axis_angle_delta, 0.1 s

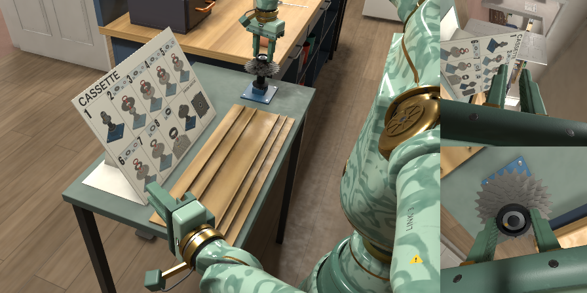R 486 -374 144, -1 0 -100, 96 -29 -1, 43. L 439 354 229, 88 -47 -1, 0 -1 100, 17. Base. Camera 152 741 734, 30 -70 -64, -92 -40 1

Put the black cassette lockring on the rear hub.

right position: 0.0 0.0 0.1; rotation: 0.00 0.00 -1.00 26.5; gripper: 3.9
left position: 0.0 0.0 0.0
base: 0.0 0.0 0.0
